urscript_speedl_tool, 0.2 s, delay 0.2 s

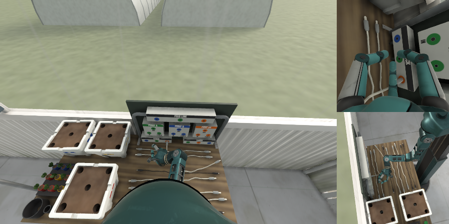R -98 787 362, -53 49 69, 54 -44 72, 25, tips 0 -21 152, 18 10 152, -18 10 152. Base. Camera 1652, 0 74 67, 100 0 0

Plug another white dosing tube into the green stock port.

speedl(in_tool([0.038, -0.061, 0.067, 0.55, 0.14, -0.33]), a=5)
rq_move(213)
set_thumb([0.000, 0.000, 0.000])
set_index([0.000, 0.000, 0.000])
set_middle([0.000, 0.000, 0.000])
set_base([0.000, 0.000, 0.00])
